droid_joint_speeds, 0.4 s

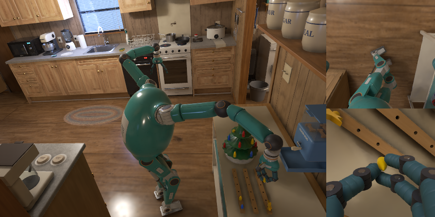R joints 118 61 122 53 61 81 -6, 369 -728 116, 1 0 -100, -23 97 0, 0, tips 0 -8 145, 12 13 148, -12 0 143. L joints 75 146 -54 111 -52 93 -32, 237 525 270, 0 0 -100, 89 -46 0, 126, tips 0 75 145, 12 -74 147, -12 -74 147. Torso joints 435. Base. Camera -233 -1244 1000, 22 82 -53, 94 -32 -12

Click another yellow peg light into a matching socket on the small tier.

[0.36, -0.56, -0.30, 0.65, 0.05, 0.06, 0.67, 1.00, 0.000, -0.003, 0.001, 0.000, 0.002, 0.002, 0.000, 0.002, 0.003, 0.00, 0.00, 0.00, 0.00, 0.00, 0.00, 0.00, 0.00, 0.000, 0.000, 0.000, 0.000, 0.000, 0.000, 0.000, 0.000, 0.000, 0.000, 0.000, 0.000, 0.000]
